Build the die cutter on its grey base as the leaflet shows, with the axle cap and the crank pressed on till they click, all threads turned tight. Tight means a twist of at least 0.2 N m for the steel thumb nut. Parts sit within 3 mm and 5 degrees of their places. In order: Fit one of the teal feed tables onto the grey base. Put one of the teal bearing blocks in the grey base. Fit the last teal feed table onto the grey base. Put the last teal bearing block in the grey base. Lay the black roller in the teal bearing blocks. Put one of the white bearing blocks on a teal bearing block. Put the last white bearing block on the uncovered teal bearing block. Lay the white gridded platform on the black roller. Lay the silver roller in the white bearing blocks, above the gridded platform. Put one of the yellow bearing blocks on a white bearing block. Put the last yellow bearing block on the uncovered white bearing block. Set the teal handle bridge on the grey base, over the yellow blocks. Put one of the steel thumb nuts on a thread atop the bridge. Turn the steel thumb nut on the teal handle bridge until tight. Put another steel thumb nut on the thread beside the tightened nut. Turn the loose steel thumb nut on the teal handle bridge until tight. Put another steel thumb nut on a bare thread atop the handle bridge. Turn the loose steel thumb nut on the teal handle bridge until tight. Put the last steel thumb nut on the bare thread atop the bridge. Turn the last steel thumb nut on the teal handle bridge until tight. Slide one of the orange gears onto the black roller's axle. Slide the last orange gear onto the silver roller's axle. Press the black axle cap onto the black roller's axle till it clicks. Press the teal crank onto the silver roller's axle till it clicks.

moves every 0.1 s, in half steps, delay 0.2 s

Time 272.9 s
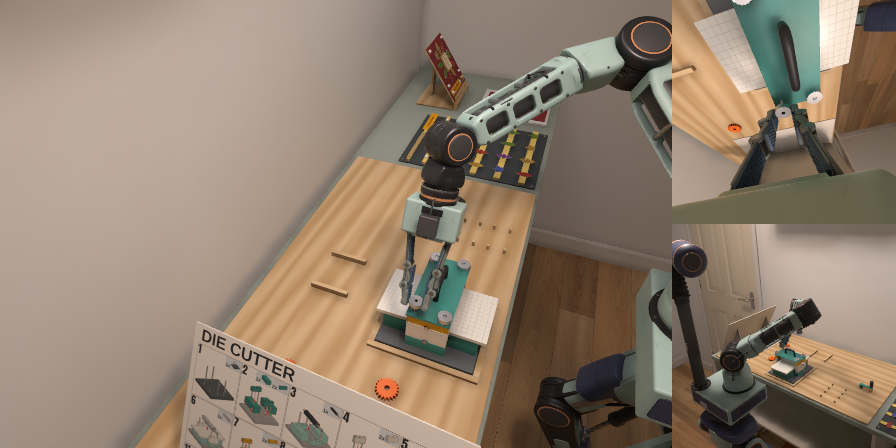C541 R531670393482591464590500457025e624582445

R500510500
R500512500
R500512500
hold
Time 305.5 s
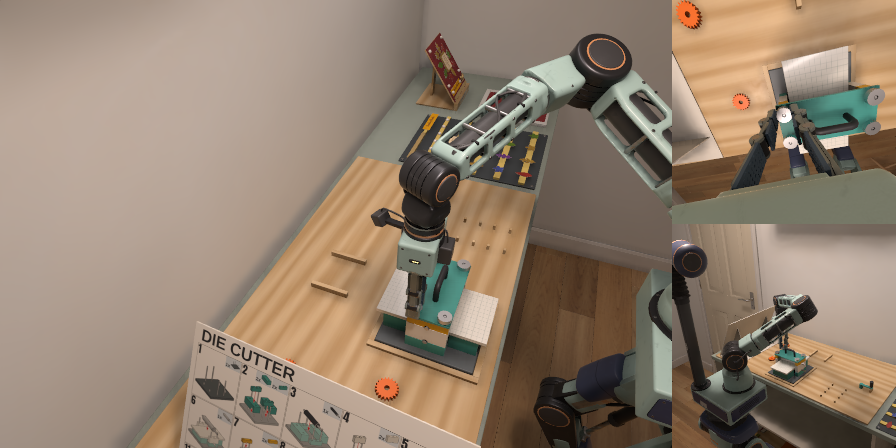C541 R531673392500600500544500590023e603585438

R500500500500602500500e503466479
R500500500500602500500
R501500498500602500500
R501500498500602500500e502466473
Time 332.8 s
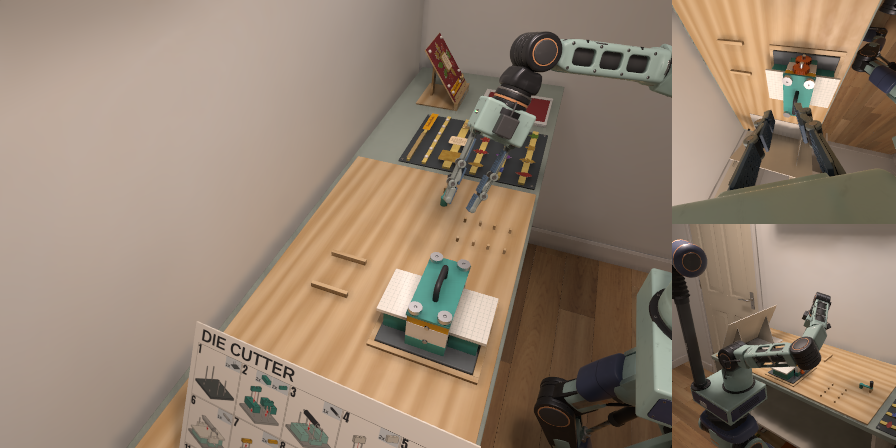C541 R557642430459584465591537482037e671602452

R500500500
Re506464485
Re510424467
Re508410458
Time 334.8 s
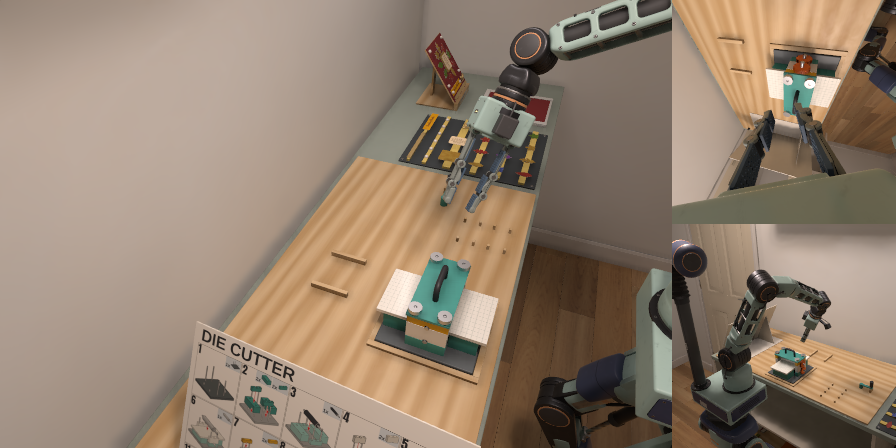C541 R556642430459584465591537482037e649546408

Re486494489
hold
hold
hold
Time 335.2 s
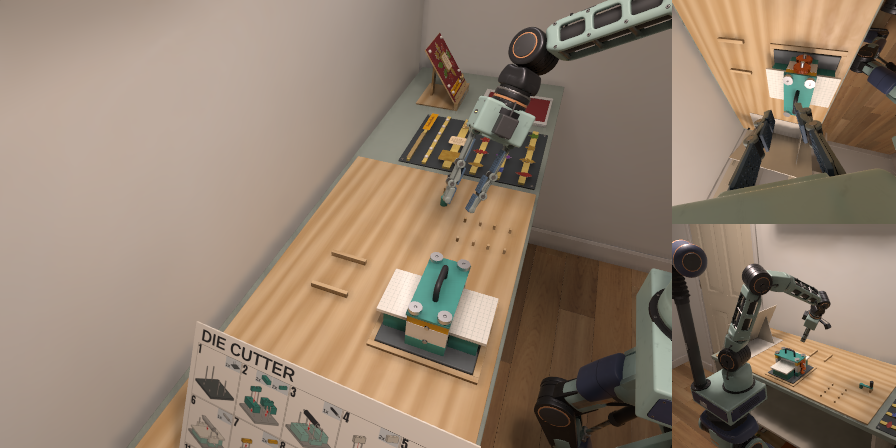C541 R556642431459584465591537482037e645544404

hold
B500503500
B500508500
B500513500
B500518500
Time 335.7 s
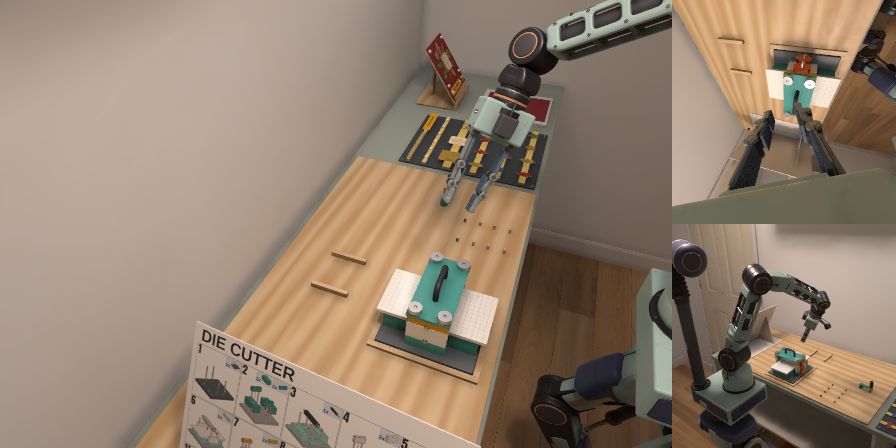C541 R556642430459584465591537482037e644544403

B500522500
B499526500
B499529500
B500532500
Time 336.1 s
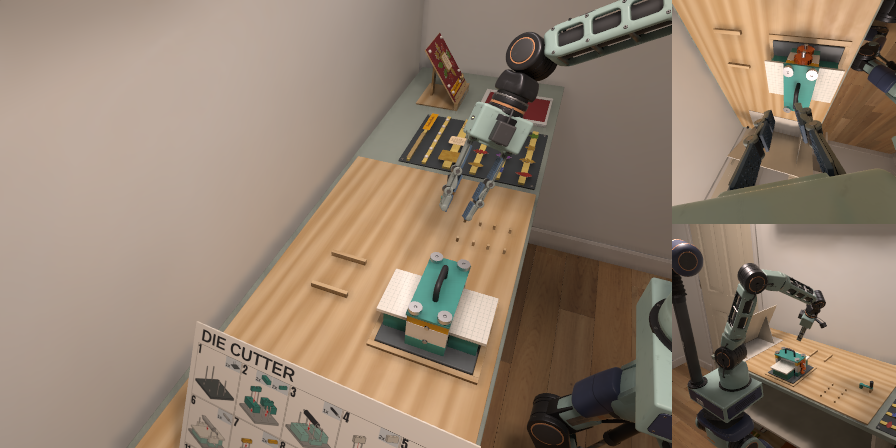C541 R553642422459584465591537482037e640544394

B500534500
B499535501
B499537501
B500537500
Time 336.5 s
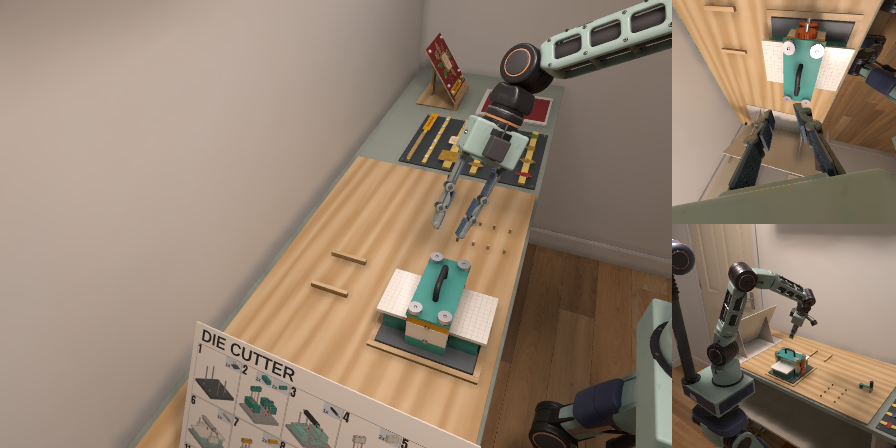C541 R546642409459584465591537482037e634544381

B500537500
B500535500
B499534500
B499532500
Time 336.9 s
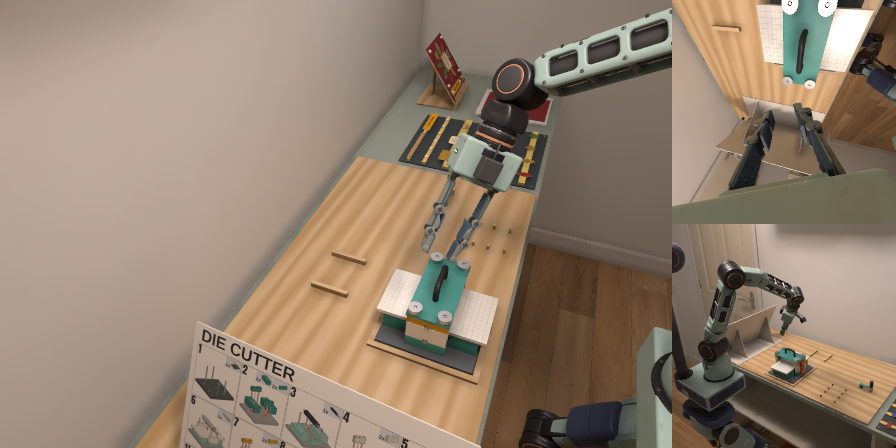C541 R539642394459584465591537482037e627544367

B500529500
B500525500
B500522500
B500518500
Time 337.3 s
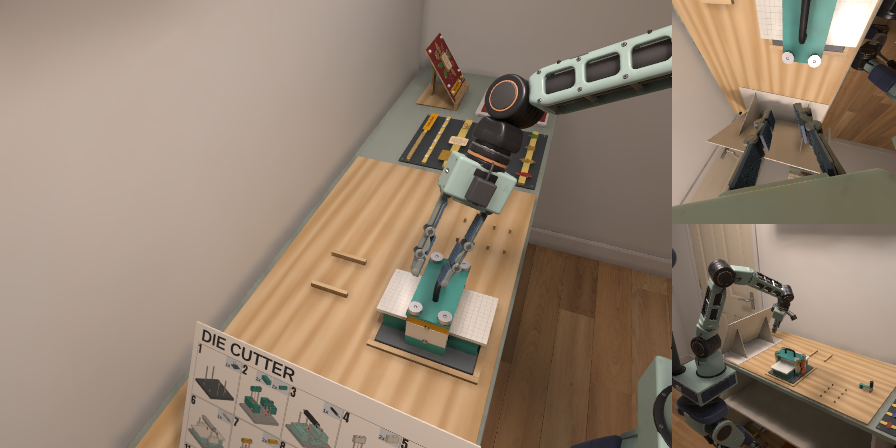C541 R534642382459584465591537482037e622544355

B500513500
B499509500
hold
hold
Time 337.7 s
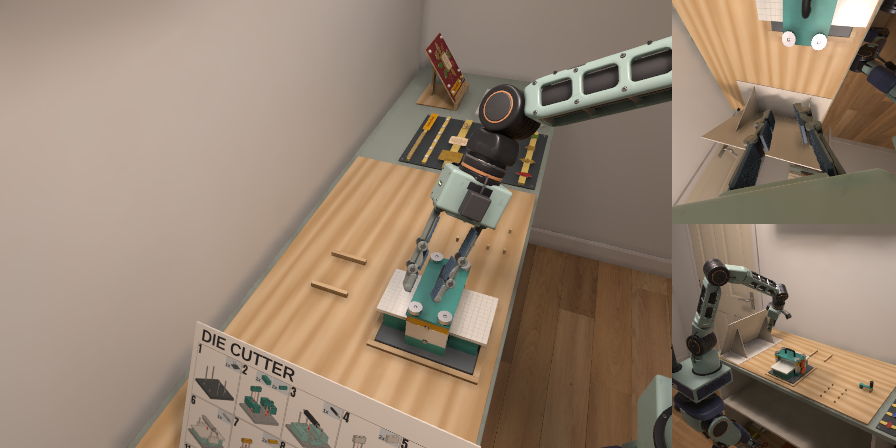C541 R531642376459584465591537482037e619544349

hold
hold
hold
R478482490505498503500
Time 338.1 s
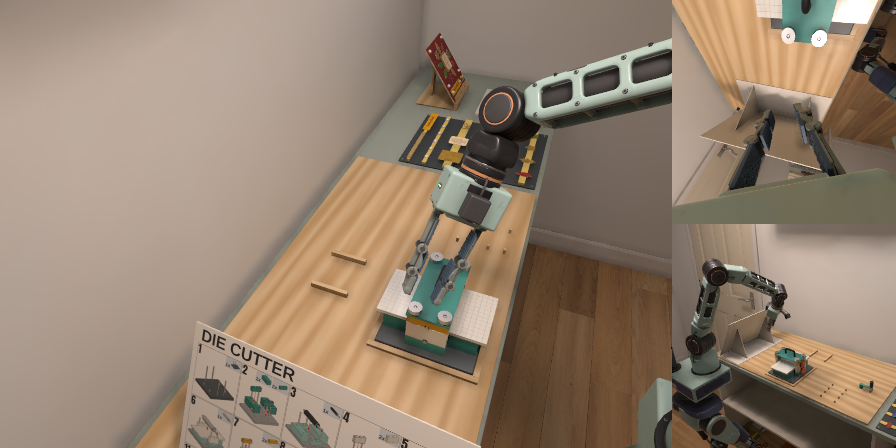C541 R531642375459584465591537482037e619544349

R454464480513494505500
R434450470519492507500
R425444465523490509500
R419438464524490510500
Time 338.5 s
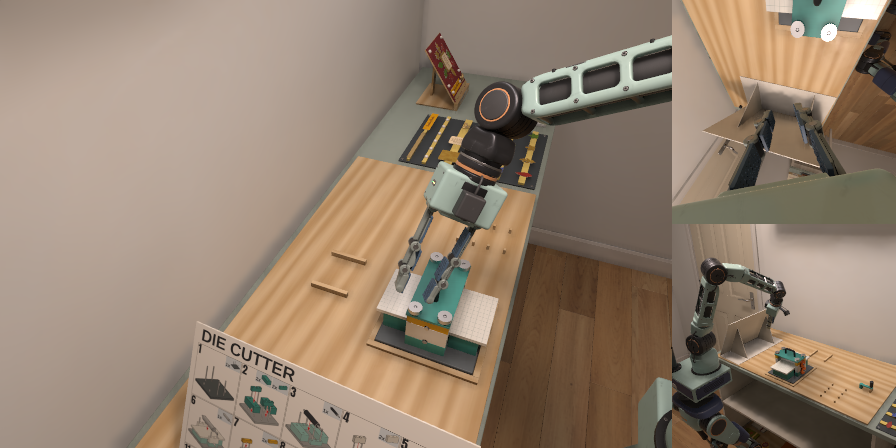C541 R524637372458585469591540487037e616542343

R417438463523490509500
R416442462523490509500
R413450463523490509500
R410460459525490508500
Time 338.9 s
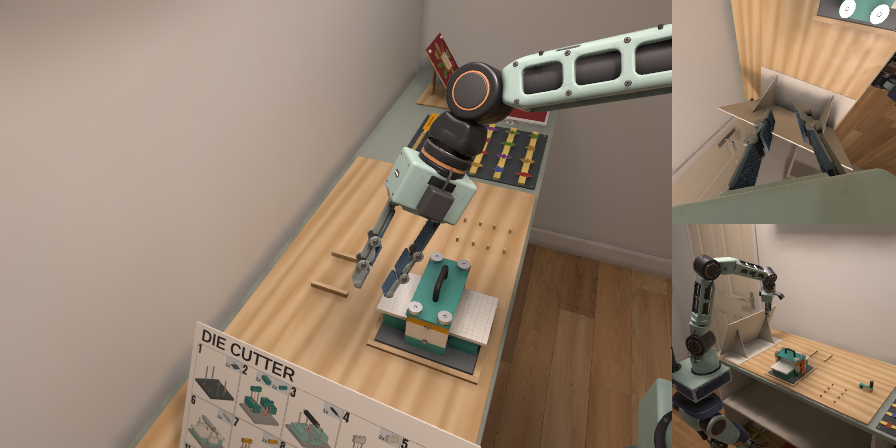C541 R506623365455587481589546502037e611540336

R406470459524490507500
R403480457524490507500
R402492458524490507500
R401498456525490508500
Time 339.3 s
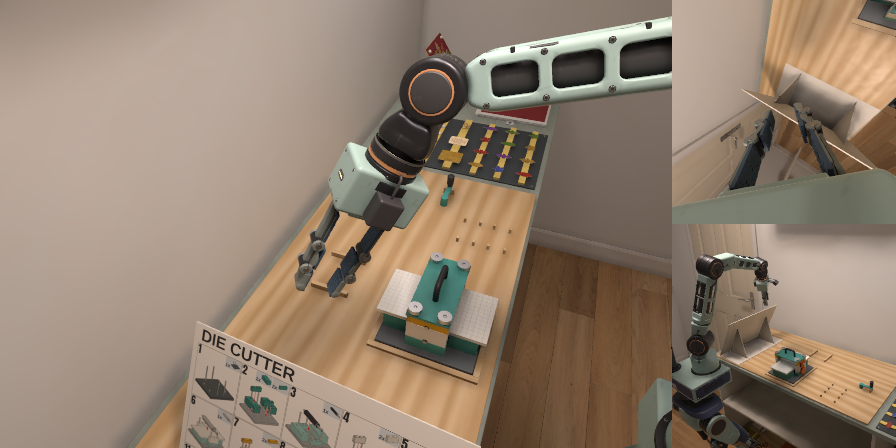C541 R486615356452587493586549517037e603542339

R400502457525490508500
R403506457524490507500
R406516459525490505500
R409536461526490504500
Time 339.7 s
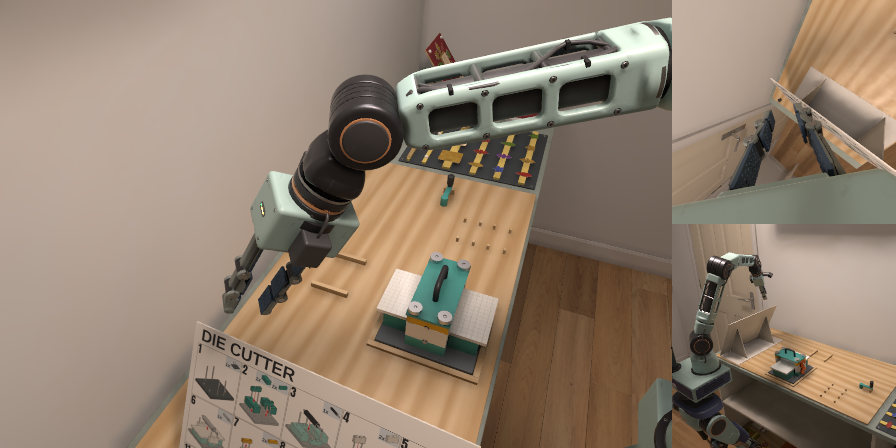C541 R464614346448585505582547533037e586547341

R416556465526490504500
R430574473525490505500
R442586480526490506500
R452594483526492504500
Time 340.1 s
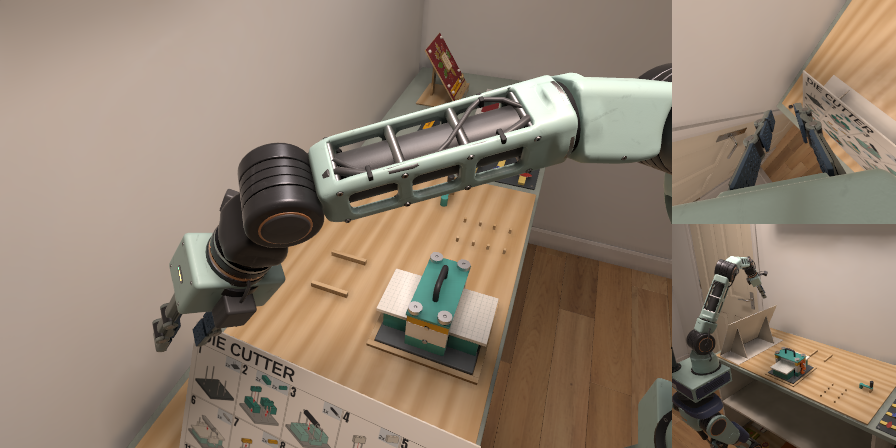C541 R445623337446582517578541548037e568556336

R456600484527492502500
R458604485527490502500
R461602487525492501500
R460600488526492499500
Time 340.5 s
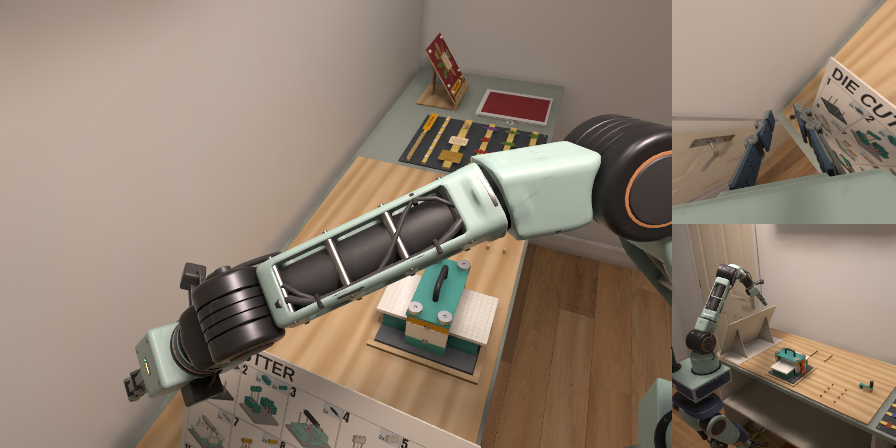C541 R434643333443577529573532560037e555565328

R459600487526492499500e440570460
R459602487526492499500e441580458
R459602490528494500500e446588454
R459602487528494500500
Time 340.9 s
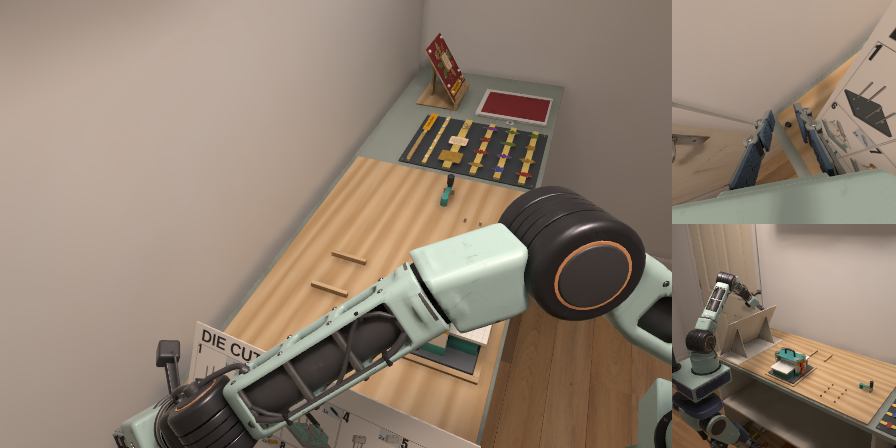C541 R425664329441571539569519570037e542580319

R460598488526494499500
R466586491523494497500
R474570494518496497500
R486542501512498500500
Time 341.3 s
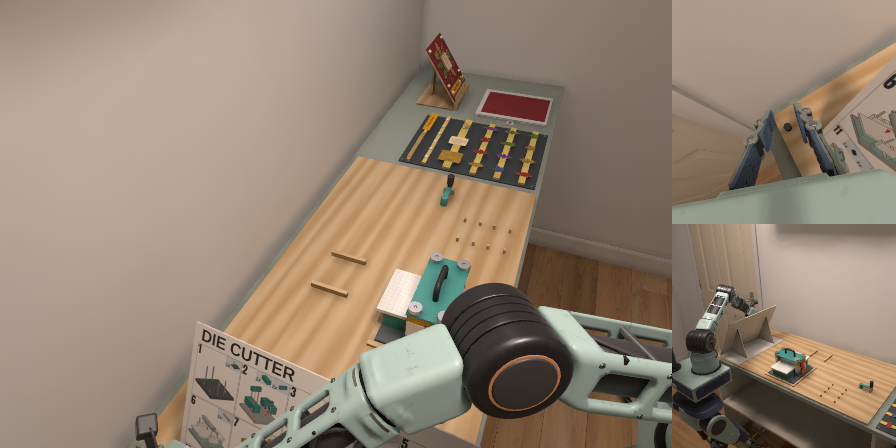C541 R415685325439563549565505575037e532602309

hold
hold
hold
hold
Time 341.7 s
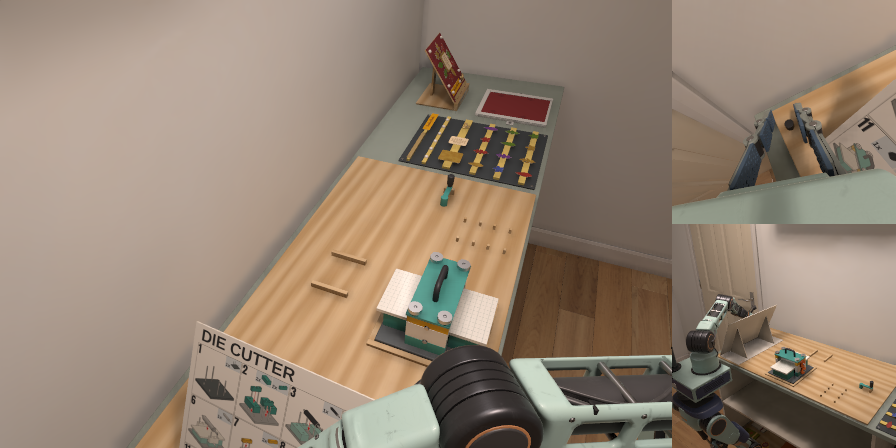C541 R412692324439559552564499577037e530609306

hold
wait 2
R499502502
hold
hold
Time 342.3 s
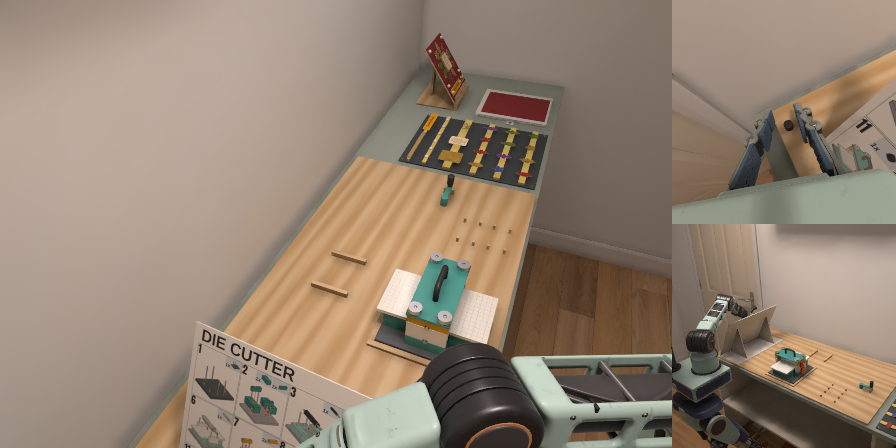C541 R412692324439559552564499577037e530609306

hold
R500516500
R500534500
R500540500
